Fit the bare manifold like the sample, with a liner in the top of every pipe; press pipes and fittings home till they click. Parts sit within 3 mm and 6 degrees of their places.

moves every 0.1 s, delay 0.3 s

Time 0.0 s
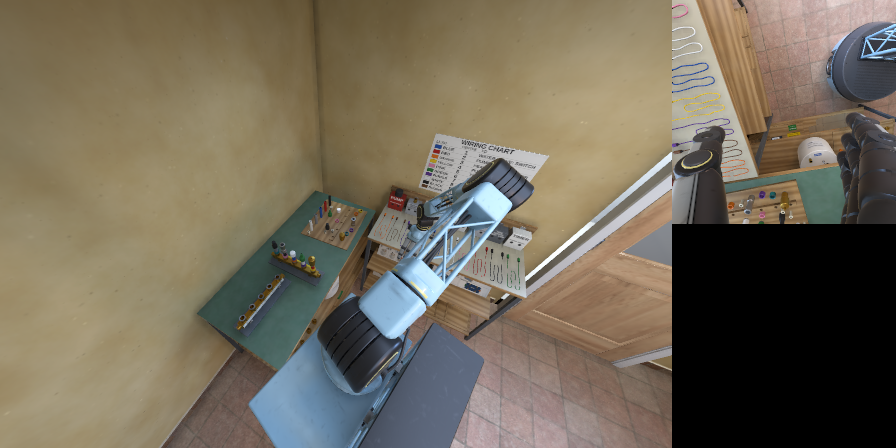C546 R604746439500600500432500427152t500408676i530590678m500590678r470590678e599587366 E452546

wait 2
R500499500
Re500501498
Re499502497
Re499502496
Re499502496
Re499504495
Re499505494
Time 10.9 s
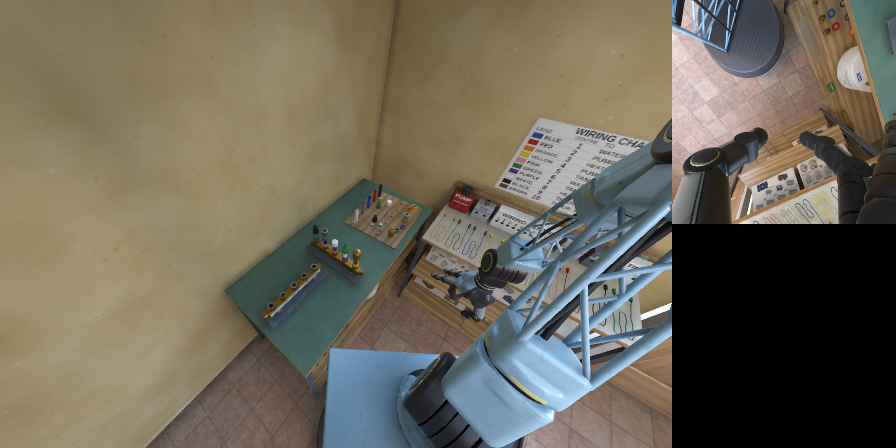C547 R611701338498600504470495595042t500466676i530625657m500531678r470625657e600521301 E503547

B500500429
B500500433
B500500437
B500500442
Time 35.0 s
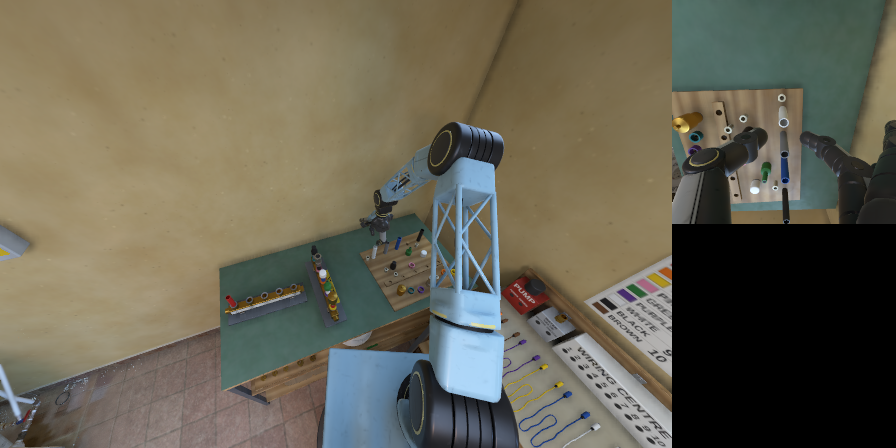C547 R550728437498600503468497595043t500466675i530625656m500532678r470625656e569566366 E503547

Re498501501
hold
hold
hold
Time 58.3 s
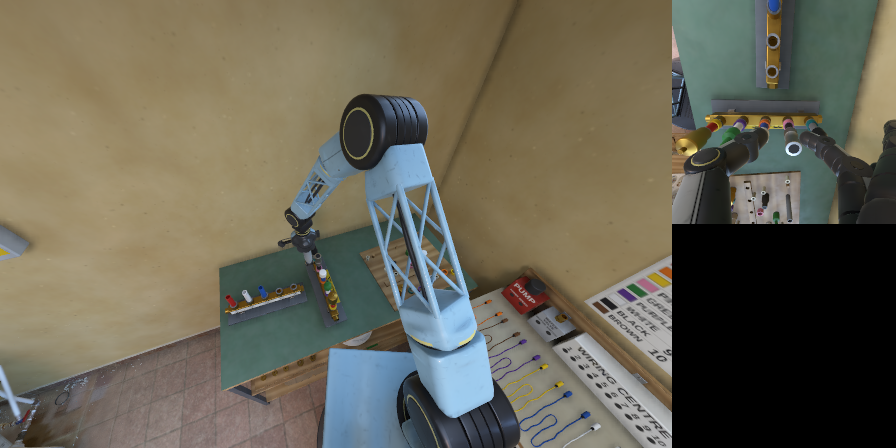C547 R468707397498600505468495595042t500466676i530624657m500531678r470625657e520544347 E503547

R559510528e538509513
R560511528e539512513
R560512528e539513512
R561512528e539515511
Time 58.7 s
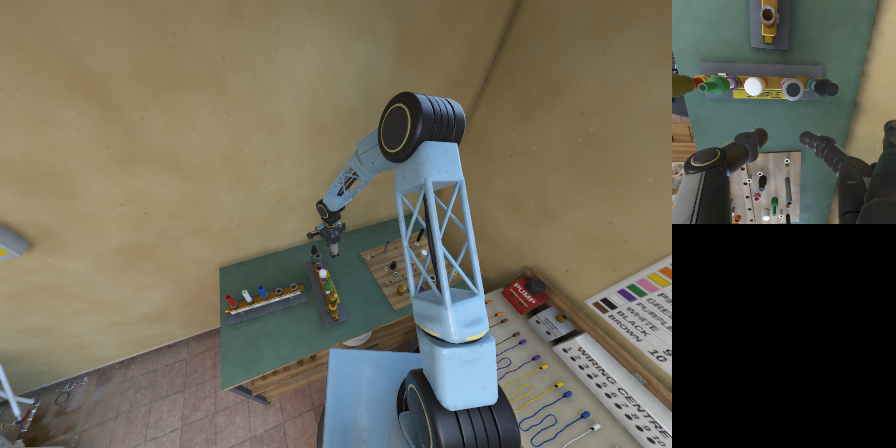C547 R495710409498600504468495595042t500466676i530624657m500531678r470624657e538546353 E503547

R560513528e539517510
R560513528e540519510
R560513528e539519509
R560512528e539521507
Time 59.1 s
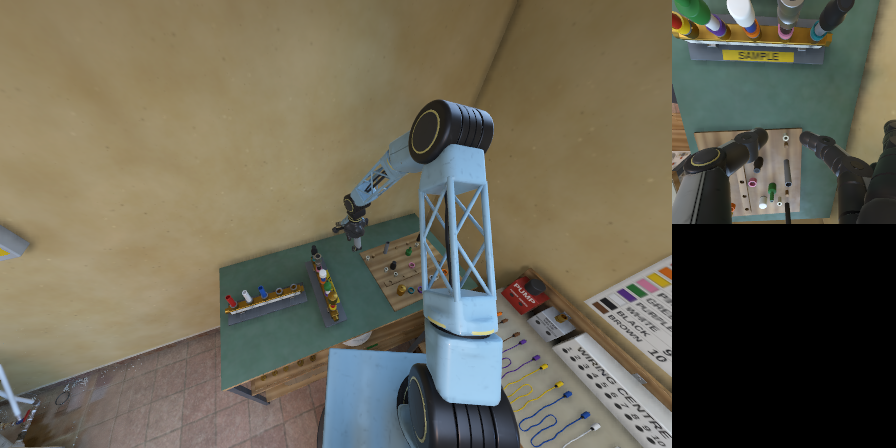C547 R520715421498600504468495595042t500466676i530624657m500531678r470624657e555552358 E503547

R560513527e538523506
R560513528e537525505
R560513528e536526505
R560513528e534528504
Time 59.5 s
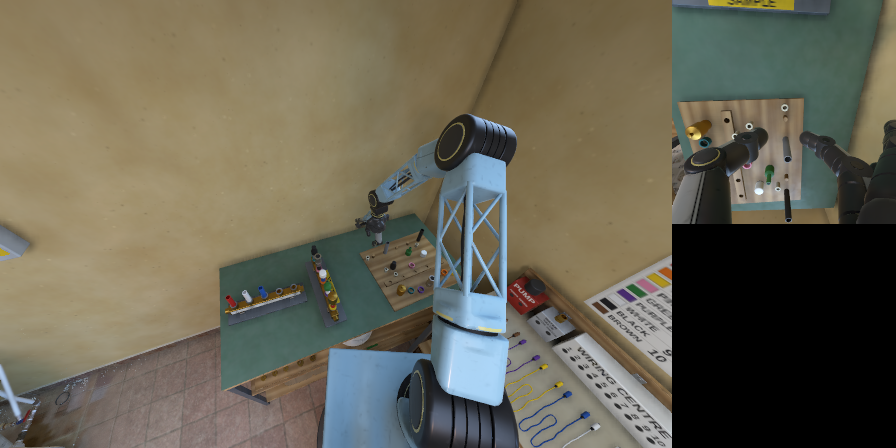C547 R546721433498600504468496595042t500466676i530624657m500531678r470624657e572561362 E503547

R560512528e533530503
R560513528e531532503
R560513528501500499500e529534503
R560513528e526537503
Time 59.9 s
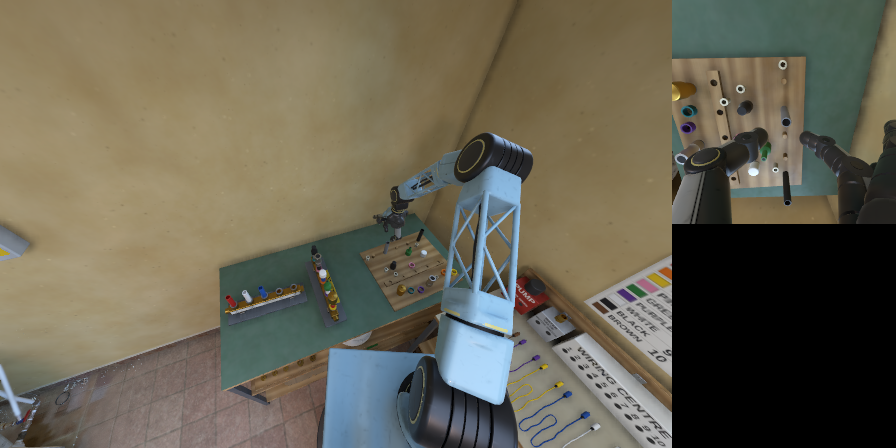C547 R572727445498600504468496595042t500466676i530624657m500531678r470624657e588573364 E503547

R559513527e524540503
R557512527
R551511524
R544510521
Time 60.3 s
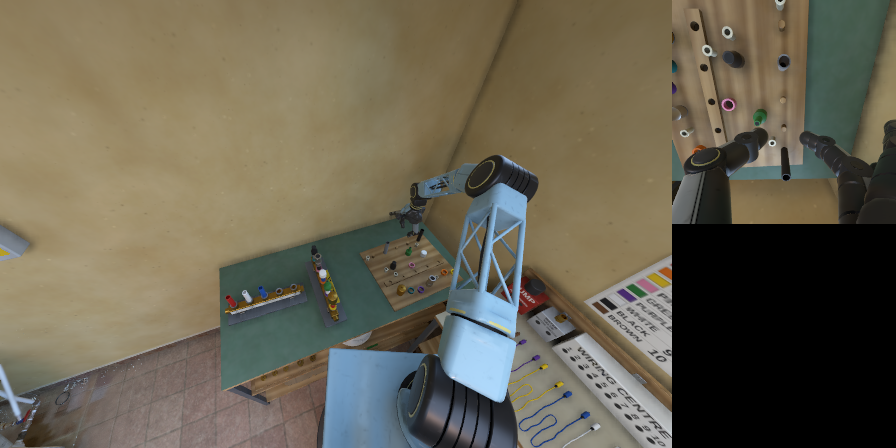C547 R598732457498600504468496595042t500466676i530624657m500531678r470624657e601588365 E503547

R531507515
R520504510
R510502505
R503500502
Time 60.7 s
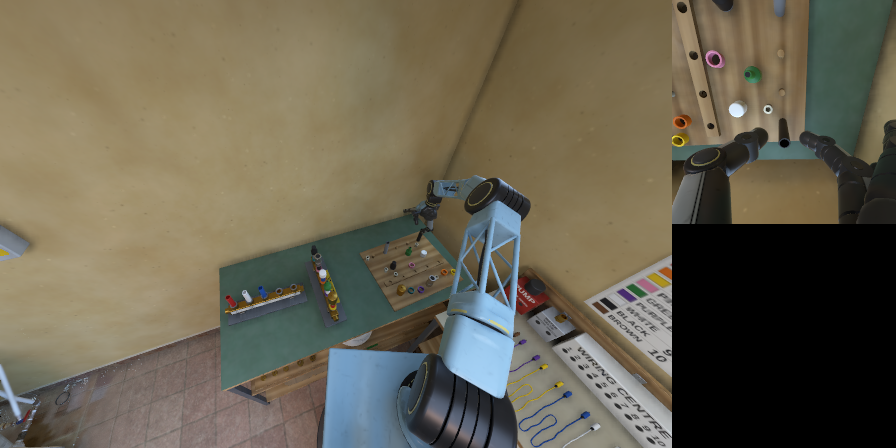C547 R620737467498600504468496595042t500466676i530624657m500531678r470624657e608606367 E503547

hold
hold
hold
hold
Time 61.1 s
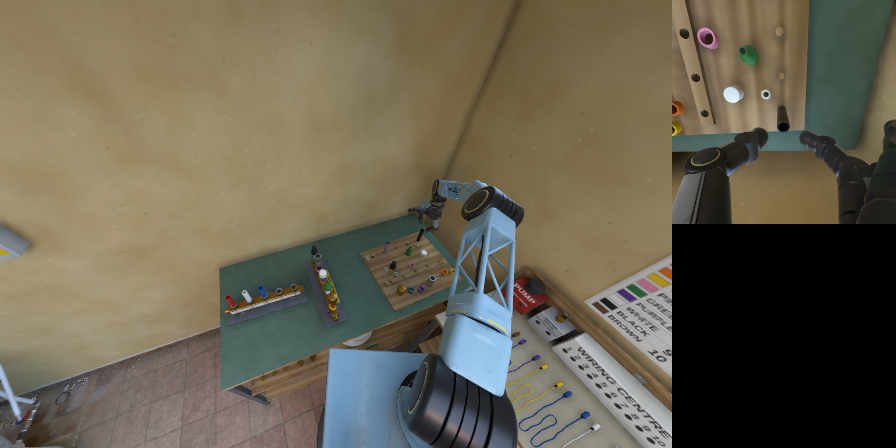C547 R626738470498600504468495595042t500466676i530624657m500531678r470624657e609612367 E503547

R499513500t500504500m500497500
R499525501t500505500m500496500
R499529501t500505500m500496500
R501522501t500505500m500496500
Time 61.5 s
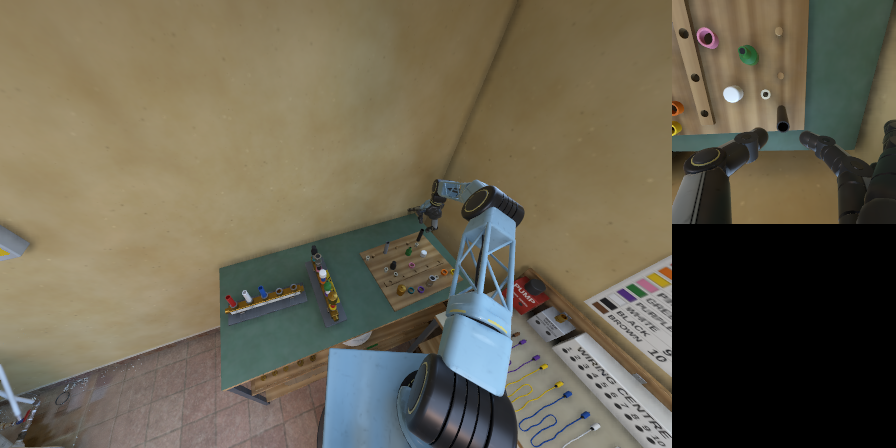C547 R626738470499600504468495595042t500466676i530624657m500531678r470624657e609611367 E503547

R501512499t500505500m500496500
Rt500505500m500496500
R500500500t500505500m500496500
Rt500505500m500496500
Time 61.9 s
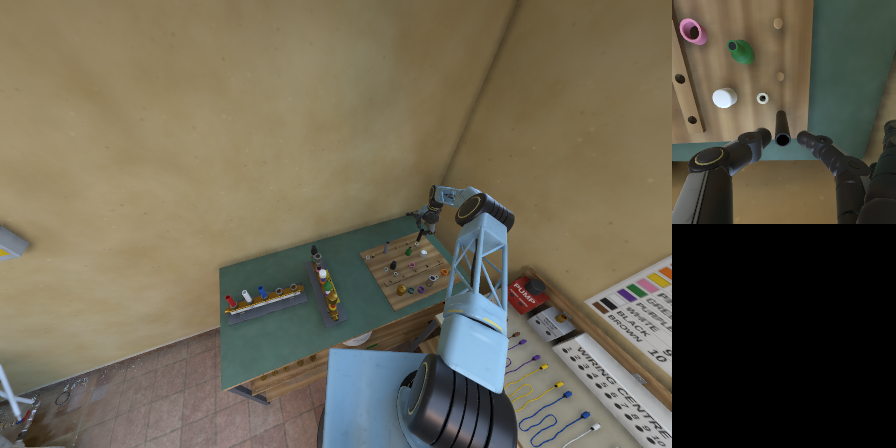C547 R626749470498600504468496595033t500471676i530624657m500527678r470624657e608620369 E503547

Rt500505500m500496500
Rt500505500m500496500
Rt500501500m500499500
Rt500507497i500497503m500488496r500497502
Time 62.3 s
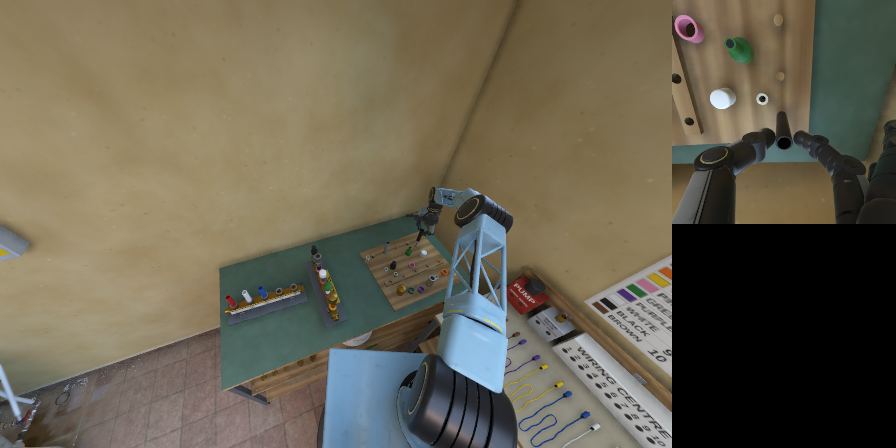C547 R626750470499600504468495595022t500477676i530624657m500523678r470624657e608621369 E503547

Rt500514494i500493506m500477490r500494505
Rt500520491i500493506m500469485r500493506
Ri500492506r500492506
Rt500520491i500492506r500492506
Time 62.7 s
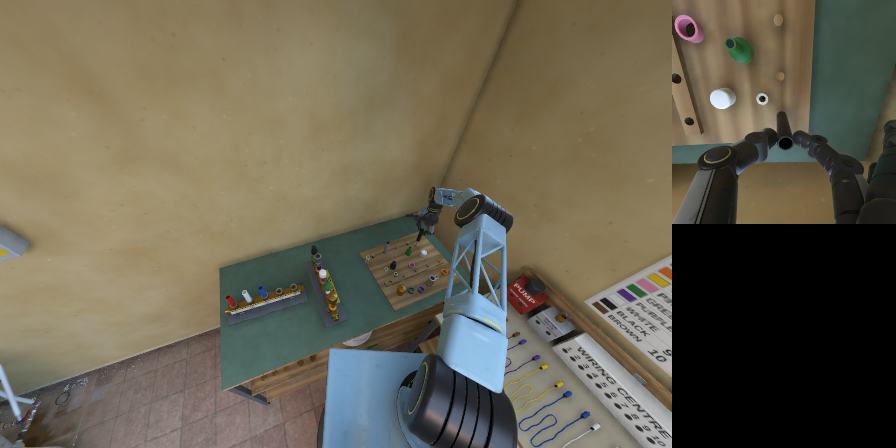C547 R626750470499600504468495595018t500479676i530624657m500521678r470624658e608621369 E503547

R500498500i500492506r500492506
R500488500i500492505r500492505
R498478499t500519492i500492505r500492505
R490471495i500492505r500492505
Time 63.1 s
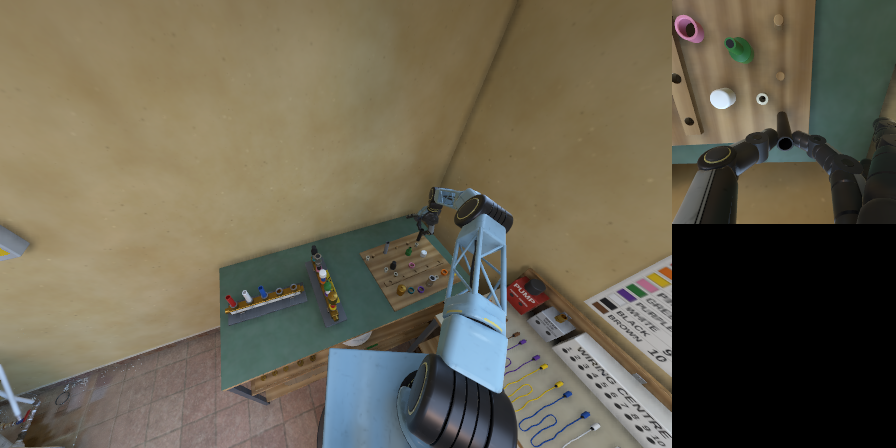C547 R626750470499600504468495595015t500481675i530615665m500519677r470614665e608621369 E503547

R479471489i500492505r500492505e502461494
R465473483i500492504r500492504
R454476478
R447478475
